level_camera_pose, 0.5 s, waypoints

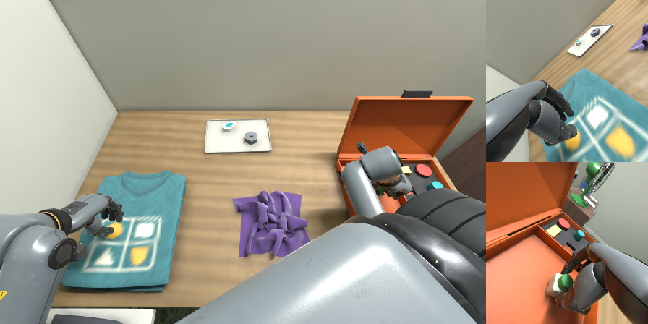R 436 611 323, 1 100 1, 100 -1 9, 18, tips 17 21 123, 25 65 125, 6 45 64, -14 43 56. L -328 528 190, 0 100 -2, -13 -2 -99, 14, tips 17 -31 124, 25 -62 125, 6 -62 125, -14 -63 121. Base. Camera 655, 0 81 58, 100 0 0
R609653331501600501600499509018t500500500i500500500m500500500r500500500 L418632298500600498487498401014t500500500i500500500m500500500r500500500 B500500500

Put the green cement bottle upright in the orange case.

R628644334501600500600499492002t502514497i499486496 Lm500501500
